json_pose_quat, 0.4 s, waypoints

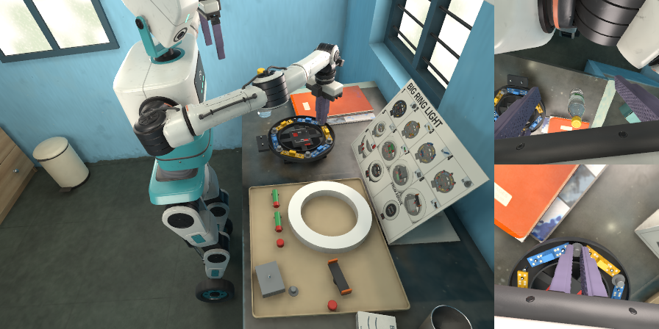R 548 68 81, 0 0 -100, 53 -85 0, 13. L 184 223 342, 0 0 -100, -35 93 0, 128. Base. Camera 294 -822 789, -4 70 -71, 99 -6 -11
{"right": {"position": [0.548, 0.068, 0.081], "rotation": [0.001, 0.961, 0.278, 0.000], "gripper": 0.013}, "left": {"position": [0.184, 0.223, 0.342], "rotation": [0.001, -0.180, 0.984, 0.000], "gripper": 0.128}, "base": [0.000, 0.000, 0.000]}

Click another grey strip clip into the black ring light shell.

{"right": {"position": [0.548, 0.068, 0.074], "rotation": [0.000, 0.961, 0.278, 0.001], "gripper": 0.000}}
